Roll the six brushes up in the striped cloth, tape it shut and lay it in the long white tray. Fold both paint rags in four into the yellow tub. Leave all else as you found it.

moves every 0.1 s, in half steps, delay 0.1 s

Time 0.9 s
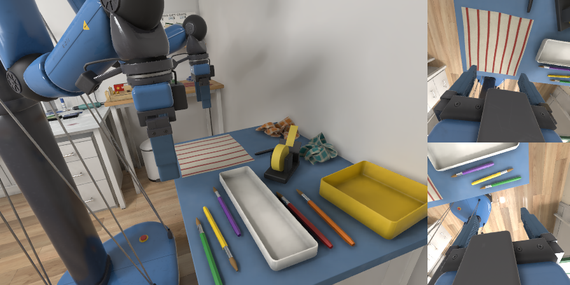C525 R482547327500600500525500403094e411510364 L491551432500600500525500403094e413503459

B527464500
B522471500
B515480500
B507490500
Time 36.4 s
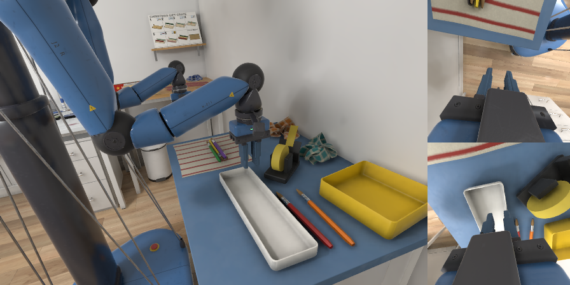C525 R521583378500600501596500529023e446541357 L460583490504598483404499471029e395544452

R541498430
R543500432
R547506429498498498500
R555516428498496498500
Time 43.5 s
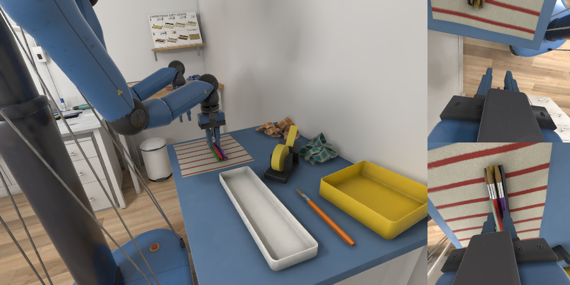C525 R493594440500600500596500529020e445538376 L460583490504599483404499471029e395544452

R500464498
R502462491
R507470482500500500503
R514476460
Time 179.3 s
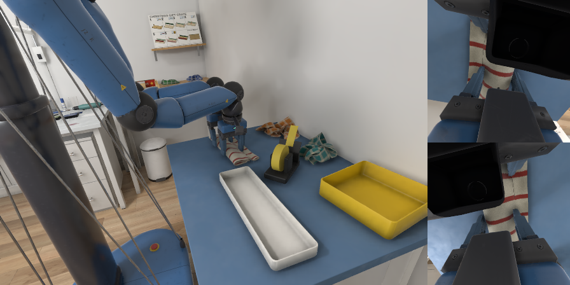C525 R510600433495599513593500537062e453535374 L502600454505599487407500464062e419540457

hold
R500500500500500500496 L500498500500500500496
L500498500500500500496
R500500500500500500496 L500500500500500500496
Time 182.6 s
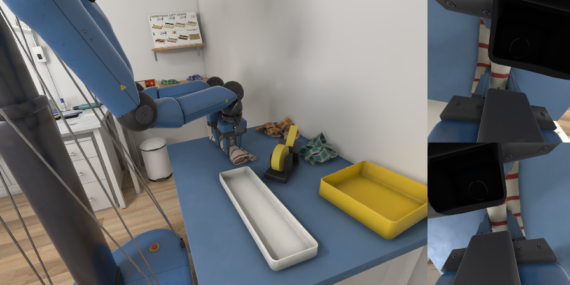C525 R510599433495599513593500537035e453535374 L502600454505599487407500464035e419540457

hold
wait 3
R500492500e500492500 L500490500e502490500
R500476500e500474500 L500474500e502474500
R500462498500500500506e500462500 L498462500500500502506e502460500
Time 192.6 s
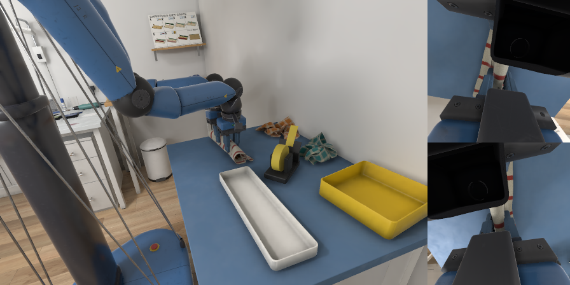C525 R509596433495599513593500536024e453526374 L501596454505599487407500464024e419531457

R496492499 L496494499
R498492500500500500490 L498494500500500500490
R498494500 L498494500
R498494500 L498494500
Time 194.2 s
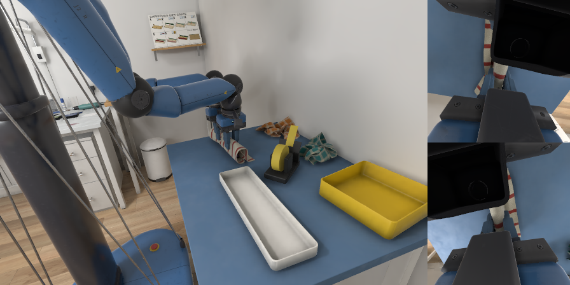C525 R509594433495599513593500536022e452526374 L501594454505599487407500464022e419531457

L498498498
hold
hold
hold
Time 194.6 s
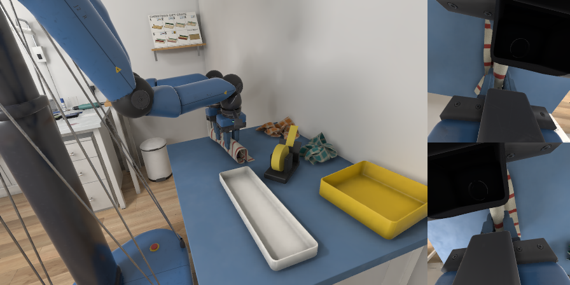C525 R509594433495599513593500537022e452526373 L501594454505599487407500464022e419531456

hold
hold
hold
hold
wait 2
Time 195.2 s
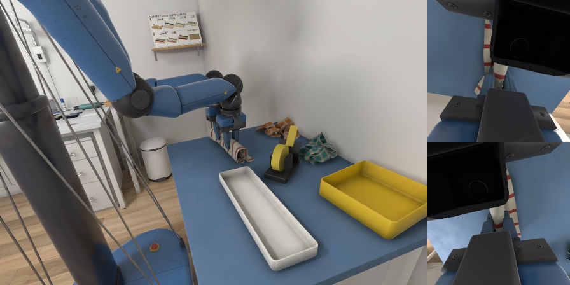C525 R509594433495599513593500537022e452526373 L501594454505599487407500464022e419531456

hold
hold
hold
hold
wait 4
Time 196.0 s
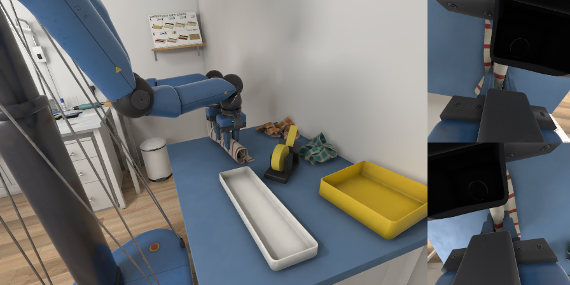C525 R509594433495599513593500537021e452526373 L501594454505599487407500464022e419531456

hold
hold
hold
hold
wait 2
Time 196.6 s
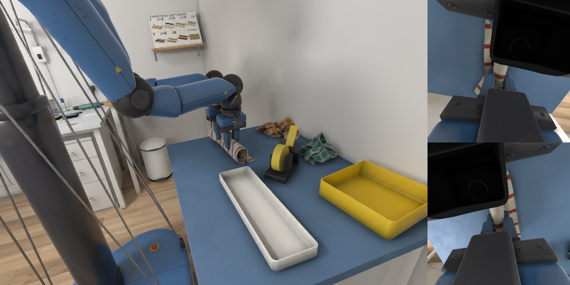C525 R509594433495599513593500537021e452526374 L501594454505599487407500464022e419531457

hold
hold
hold
hold
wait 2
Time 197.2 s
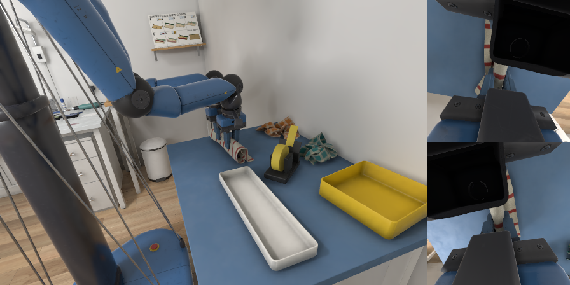C525 R509594433495599513593500537021e452526374 L501594454505599487407500464022e419531457

hold
hold
hold
hold
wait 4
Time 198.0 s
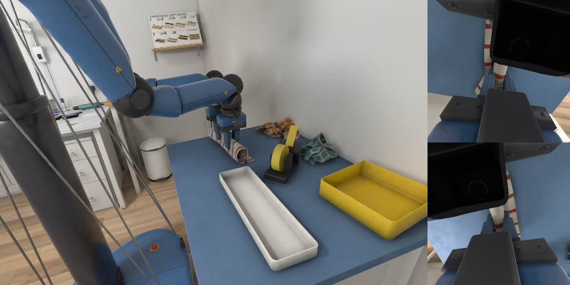C525 R510594433495599513593500537021e452526374 L501594454505599487407500464022e419531457

hold
hold
hold
hold
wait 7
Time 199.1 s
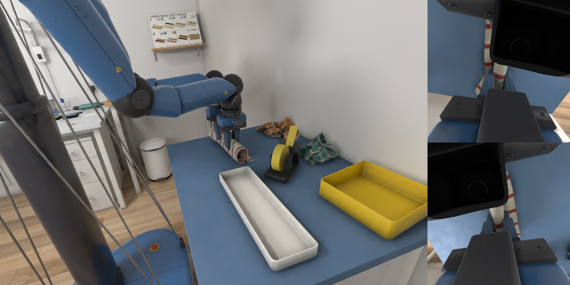C525 R510594433495599513593500536021e452526374 L501594454505599487407500464022e419531457

hold
hold
hold
hold
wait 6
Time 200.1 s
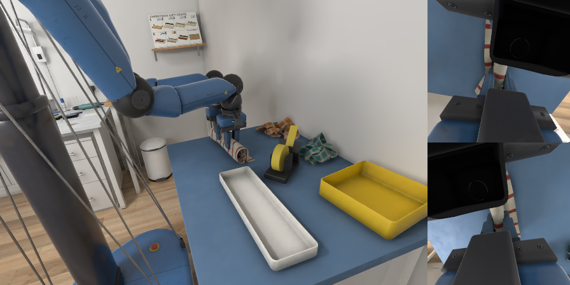C525 R509594433495599513593500536021e452526374 L501594454505599487407500464022e419531457

hold
R491488498503500493500 L491488498503500493500
R487476497505500485500 L487476497505500485500
R485470495507500482500 L485470495507500482500
R487468497507500482500 L487468497507500482500
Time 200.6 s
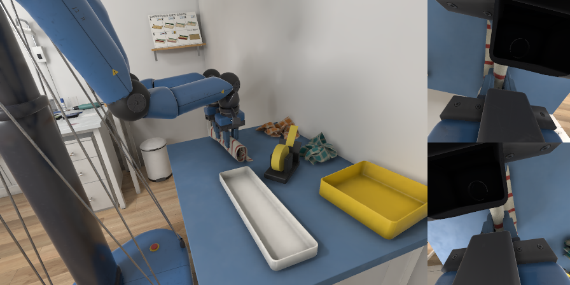C525 R509591433500599515593494536021e449528371 L501591454510599489407506464022e414532456

R496468499508500480491 L496468499508500480491
R504470501508500480491 L504470501508500480491
R511470504508500480491 L511470502508500480491
R513472503508500480500 L513472503506500480500
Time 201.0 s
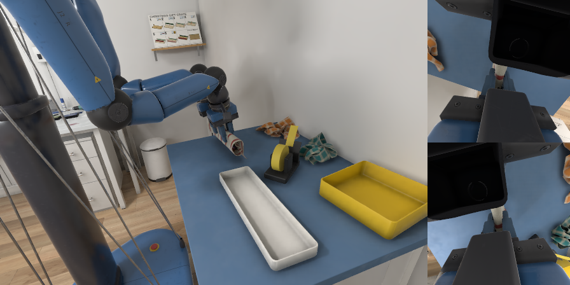C525 R507584433514597520591479536018e441530365 L499584453525597495409521465018e405533455

R509482502 L509484502504500489500
R502492502501500496500 L500496500
R498498500500500500492 L498498498500500500492
R500498500500500500492 L498498500500500500492
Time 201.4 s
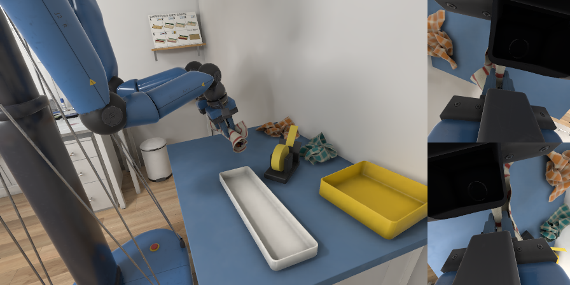C525 R509581433523594524589469535016e439531363 L501581454533594498411531466016e402533455

R500500500500500500492 L500500500500500500492
R500500500
hold
hold
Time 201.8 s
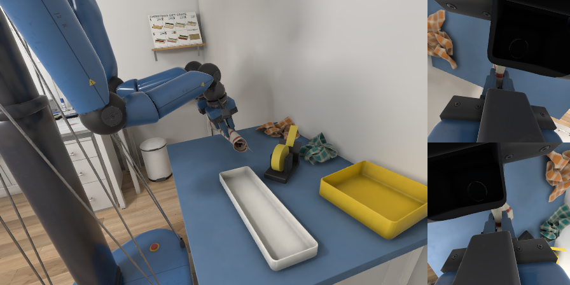C525 R509581433523594524589469535015e439531363 L501581454533594498411531466016e402533455

hold
hold
hold
hold
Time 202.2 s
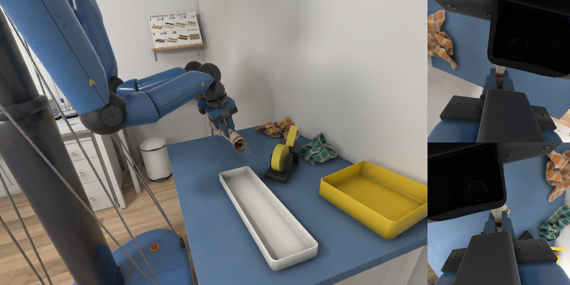C525 R509581433523594524589469535015e439531363 L501581454533594498411531466016e402533455

hold
hold
hold
hold
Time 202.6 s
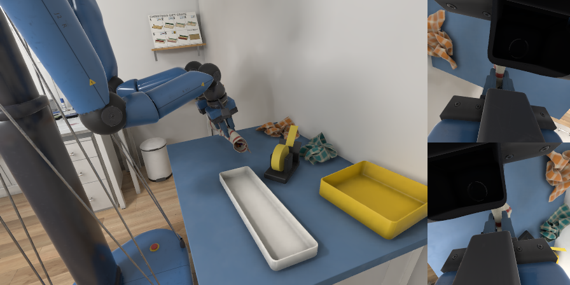C525 R509581433523594524589469535015e439531363 L501581454533594498411531466016e402533455

hold
hold
hold
hold
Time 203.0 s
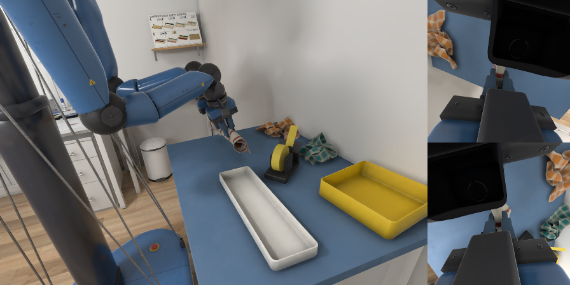C525 R509581433523594524589469535015e439531363 L501581454533594498411531466016e402533455

R502512500505500487500 L502512500505500487500
R504524501509500476500 L502524502509500476500
R500524500510500471500 L500526500510500471500
R498522498512500471500 L498522498510500471500
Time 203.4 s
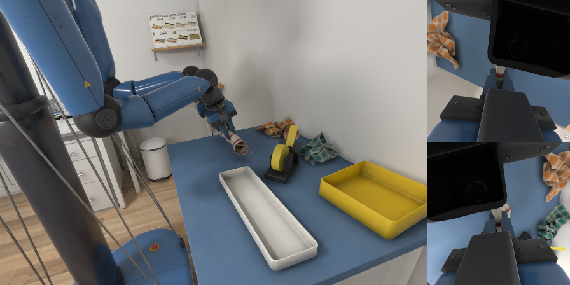C525 R510583433531591527586461534015e435532360 L502583454542591501414540467015e397533455

R498522498511500473500 L498522498511500473500
R498522498509500476500 L496522499509500476500
R496520499510500478500 L494522499507500476500
R493520497508500478500 L492520500508500478500
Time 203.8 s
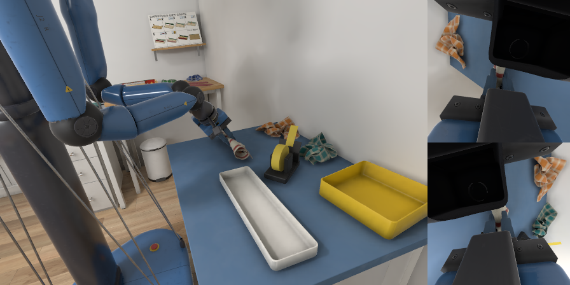C525 R509588433549580534576442530014e428533353 L501588454559580508424559471015e388532456

R491516498508500478500 L489516498508500480500
R489514496509500482500 L487514498509500482500
R489514496507500484500 L487514498507500484500
R489514496505500485500 L487514497505500485500
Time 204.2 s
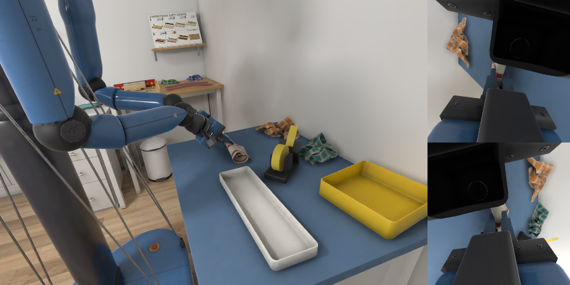C525 R507592433561569539565429525014e424533348 L499592454571569513435571475015e381531458

R487512495505502487500 L485514499505500487500
R485510495505500487500 L485512497505500487500
R485508495505500487500 L483508497505498487500
R485506497505500487500 L483506497505500487500
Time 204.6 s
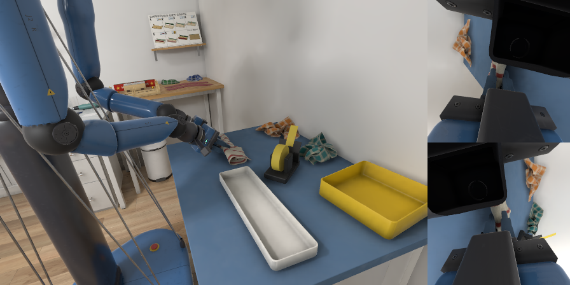C525 R505595432568561542557421522014e422533345 L496595453578560515443579478015e378530460

R491504498 L489504498
hold
hold
hold
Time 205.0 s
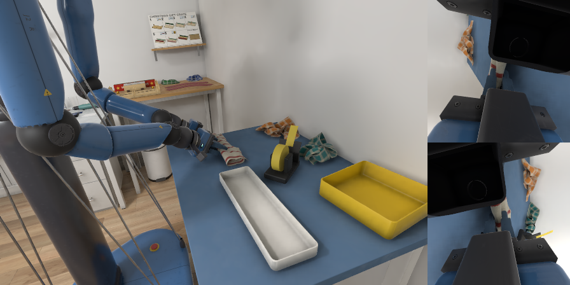C525 R502596431571555543552417520014e422533344 L494596452582555517448583480015e376530461

R502496500500500500510 L502496500500500500510
R502492502500500500517 L502494502500500500517
R504492501 L504492501
R504492501500500500523 L504492501500500500523
